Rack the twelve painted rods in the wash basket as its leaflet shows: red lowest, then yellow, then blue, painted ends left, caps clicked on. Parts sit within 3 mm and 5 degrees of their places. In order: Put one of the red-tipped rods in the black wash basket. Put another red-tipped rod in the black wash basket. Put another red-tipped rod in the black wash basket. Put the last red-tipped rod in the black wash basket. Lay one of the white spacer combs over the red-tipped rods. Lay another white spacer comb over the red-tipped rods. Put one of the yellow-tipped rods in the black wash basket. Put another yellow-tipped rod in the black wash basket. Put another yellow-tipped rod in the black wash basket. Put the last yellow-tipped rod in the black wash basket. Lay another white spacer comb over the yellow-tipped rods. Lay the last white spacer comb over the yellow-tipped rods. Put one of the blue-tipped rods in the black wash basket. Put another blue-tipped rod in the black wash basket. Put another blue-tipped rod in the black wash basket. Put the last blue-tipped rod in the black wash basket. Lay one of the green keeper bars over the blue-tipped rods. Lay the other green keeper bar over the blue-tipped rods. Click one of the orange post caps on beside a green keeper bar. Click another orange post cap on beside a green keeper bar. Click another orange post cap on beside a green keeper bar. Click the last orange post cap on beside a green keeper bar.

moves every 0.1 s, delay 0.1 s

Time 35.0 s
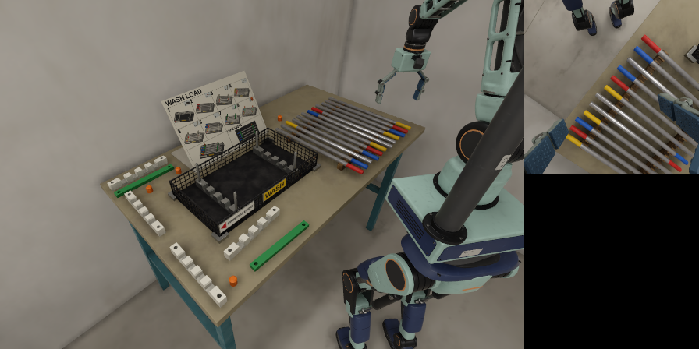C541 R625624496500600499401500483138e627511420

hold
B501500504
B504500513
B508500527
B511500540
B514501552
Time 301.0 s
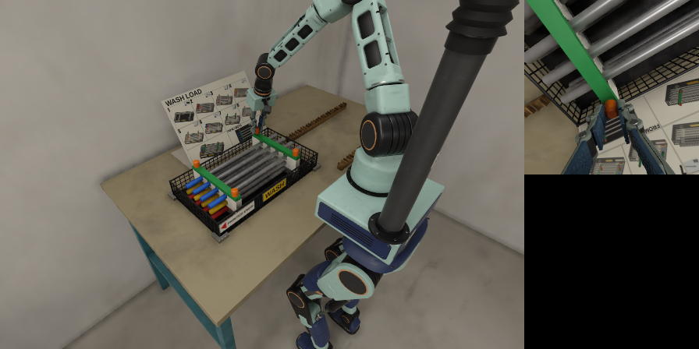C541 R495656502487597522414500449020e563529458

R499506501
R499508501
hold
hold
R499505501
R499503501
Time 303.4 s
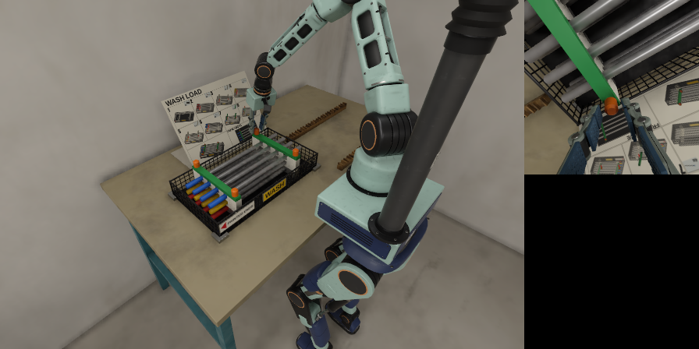C541 R495654502487597522414500449035e563529457

R502459498497500498540
R505454494495500497540
R509455487493500496536e517488486
R516459479493500496500e518486482
R522467473493500496500
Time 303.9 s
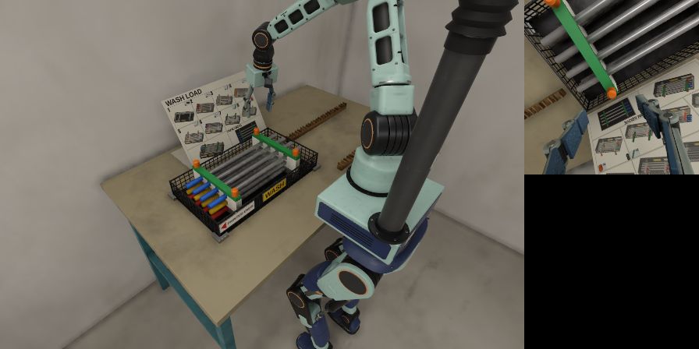C541 R498631498491599515414500449089e570522450

R527474466493500496500
R530483463493500496500
R530488462493500496500
R526491466494500496500
R519494476495500497500e505492479
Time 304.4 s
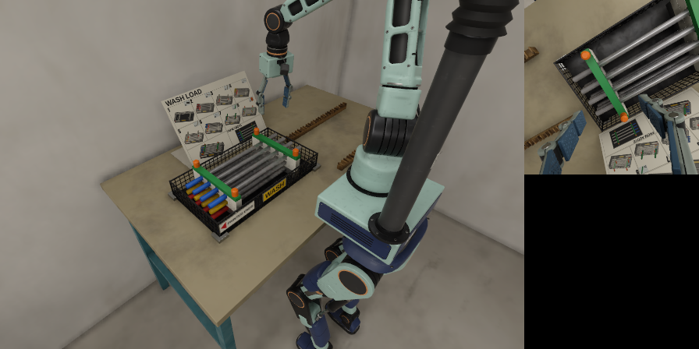C541 R512620479498600504414500449090e578512433

R512497486e504496489
R506500494498500499500e502499497
hold
hold
hold
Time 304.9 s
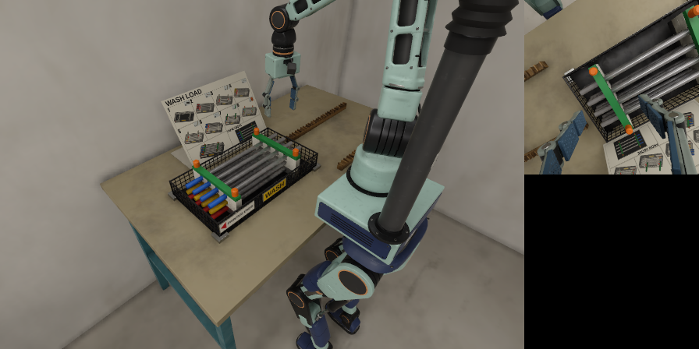C541 R517619474500600500414500449090e579509426

hold
hold
hold
hold
hold
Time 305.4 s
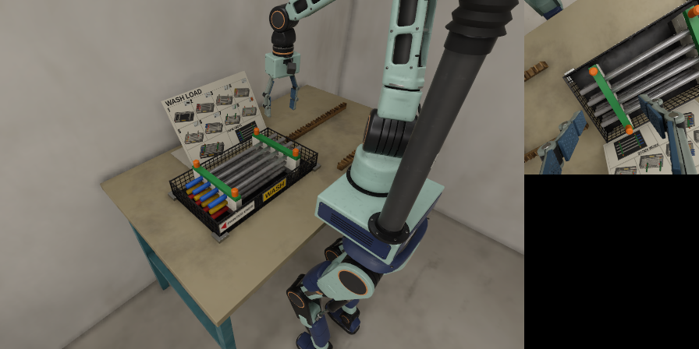C541 R517619474500600500414500449090e579510426

hold
hold
hold
hold
hold
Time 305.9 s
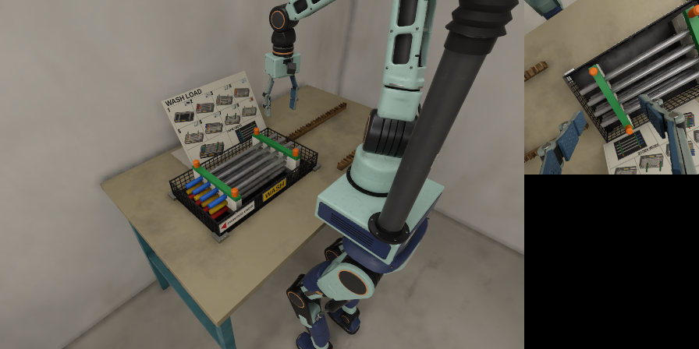C541 R517619474500600500414500449090e579510426

done
